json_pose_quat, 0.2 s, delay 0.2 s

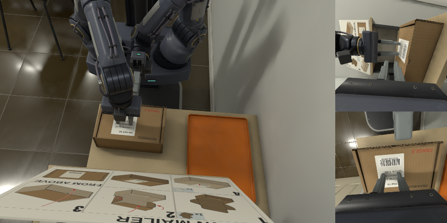R 485 -5 99, 0 0 -100, 2 100 0, 30. L 388 22 131, 99 -2 -14, -14 0 -99, 14. Base. Camera 896 111 890, -50 3 -87, -5 100 6
{"right": {"position": [0.485, -0.005, 0.099], "rotation": [0.002, 0.012, 1.000, -0.001], "gripper": 0.030}, "left": {"position": [0.388, 0.022, 0.131], "rotation": [0.460, -0.530, 0.536, -0.469], "gripper": 0.014}, "base": [0.000, 0.000, 0.000]}

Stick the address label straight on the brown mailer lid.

{"right": {"position": [0.479, -0.005, 0.091], "rotation": [0.001, 0.012, 1.000, -0.001]}, "left": {"position": [0.388, 0.023, 0.132], "rotation": [0.461, -0.530, 0.535, -0.469]}}
